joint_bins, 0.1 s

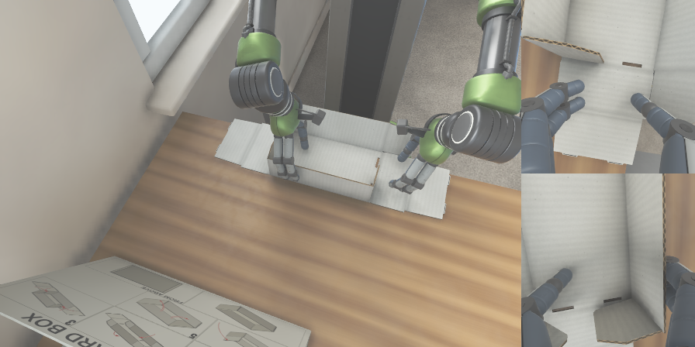R joints -15 6 65 19 -95 6, 438 -56 31, 22 28 -94, 97 0 22, 85, tips 0 -53 144, 12 51 147, -12 49 146. L joints 3 4 66 17 -108 -8, 404 160 34, 8 -35 -93, -100 -6 -7, 56, tips 0 37 146, 12 -37 147, -12 -36 147. Torso joints 826. Base. Camera 871 96 704, -47 -27 -84, -36 93 -10

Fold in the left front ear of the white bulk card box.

128 128 128 128 128 128 166 128 128 128 128 128 128 128 128 128 137 122 134 129 125 128 114 128 128 128 128 128 128 128 128 128 128 128 128 128
